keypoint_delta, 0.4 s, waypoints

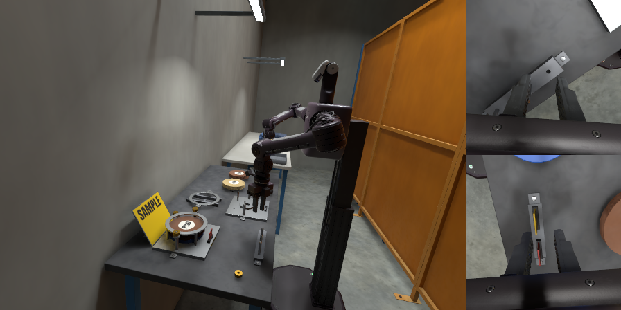R 269 468 1600, 0 100 0, -98 0 20, 25. L 151 494 957, 0 100 0, 84 0 55, 30. Base. Camera 624, 2 25 97, 100 -7 0

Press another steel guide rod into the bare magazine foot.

R500500500 L516515435500501499500501499 B500500500
